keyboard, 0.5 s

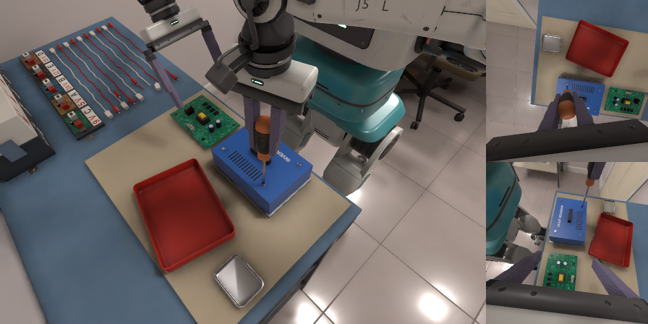R -120 442 526, 34 87 -37, -74 1 -67, 128. L 19 388 310, 0 100 -1, -86 0 51, 29. Base. Camera 614, -4 82 57, 100 5 0

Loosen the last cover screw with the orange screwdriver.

L> r10 q40 x29
